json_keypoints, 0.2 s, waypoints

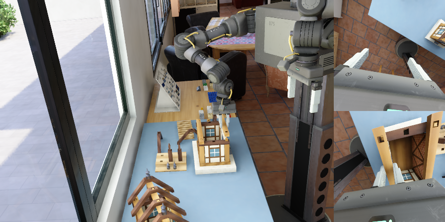R 360 -125 205, 0 1 -100, 88 -47 0, 21. L 441 400 540, 0 0 -100, -26 -97 0, 110. Base. Camera 1201 1052 978, -38 -82 -42, -89 45 -10
{"right": {"points": [359.6, -126.0, 324.9, 341.8, -115.8, 204.9, 377.8, -134.9, 204.8]}, "left": {"points": [441.7, 400.2, 659.8, 424.7, 337.0, 540.0, 458.2, 462.6, 539.6]}, "base": [0.0, 0.0, 0.000]}

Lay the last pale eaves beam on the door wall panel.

{"right": {"points": [360.6, -124.2, 322.9, 351.9, -118.9, 202.9, 369.5, -128.2, 202.9]}, "left": {"points": [442.2, 399.5, 660.6, 425.3, 336.2, 540.8, 457.9, 462.0, 540.3]}, "base": [0.4, 0.0, 0.000]}
